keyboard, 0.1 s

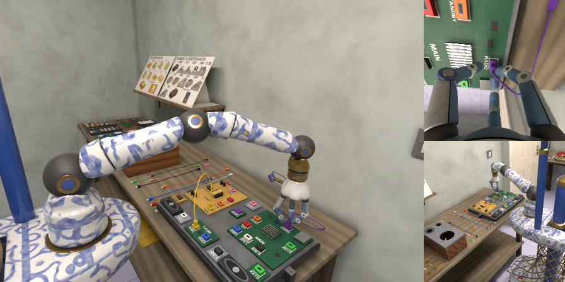R 275 496 669, 1 100 1, 98 -1 21, 21, tips 0 -32 147, 10 5 146, -10 6 146. Base. Camera 588, 1 33 95, 100 -2 0

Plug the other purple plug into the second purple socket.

> d2 w1 x1
